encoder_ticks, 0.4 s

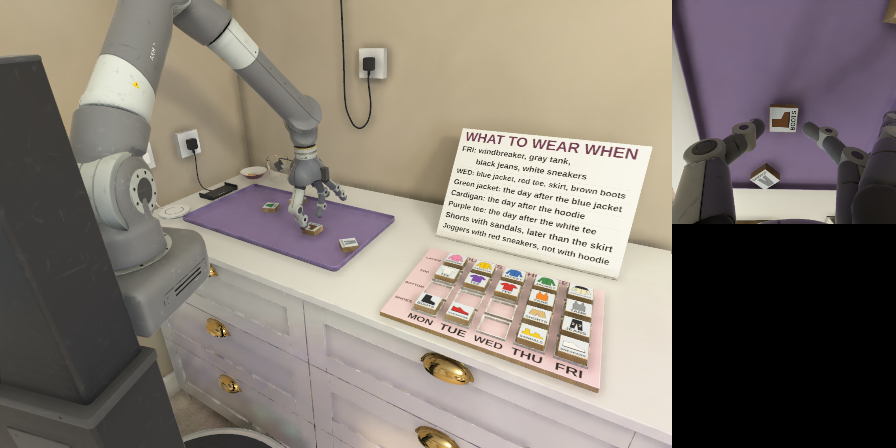R joints -13 38 -35 110 21 47 -38, 563 -138 54, 3 -1 -100, 96 -27 3, 51, tips 0 -38 176, 30 124 157, 0 36 178, -30 125 157. Torso joints 732. Base. Camera -382 -500 533, 85 26 -45, 27 -96 -4
1905,2484,1653,3298,2291,2579,1612,51,0,-38,176,30,124,157,0,36,178,-30,125,157,732,0,0,2048

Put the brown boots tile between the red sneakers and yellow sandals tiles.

1923,2508,1674,3298,2319,2549,1605,51,0,-38,176,30,125,158,0,36,178,-30,125,157,732,0,0,2048
